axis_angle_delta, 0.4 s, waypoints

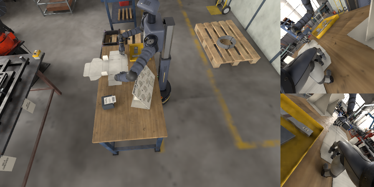R 381 -180 0, 0 17 -99, -3 98 17, 25, tips 16 20 106, 16 75 107, 6 44 74, -10 40 66, -21 39 60. L 363 201 0, -5 -16 -99, 31 94 -17, 24, tips 16 -20 106, 16 -75 108, 6 -44 74, -10 -40 66, -22 -39 60. Base. Camera 185 1219 1280, 2 -53 -85, -100 6 -6

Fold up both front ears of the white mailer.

right position: -0.1 2.1 0.0; rotation: 0.32 0.72 -0.62 0.6; gripper: 2.5; thumb: 0.1 -0.1 0.1; index: 0.0 0.0 0.0; middle: 0.0 0.0 -0.1; ring: 0.0 0.0 0.0; little: 0.0 0.0 0.0
left position: -0.2 -2.1 -0.1; rotation: -0.65 0.73 -0.20 0.5; gripper: 2.5; thumb: 0.0 0.1 0.1; index: -0.1 0.1 0.0; middle: 0.0 0.0 0.0; ring: 0.0 0.0 -0.1; little: 0.1 0.1 -0.1
base: 0.0 0.0 0.0
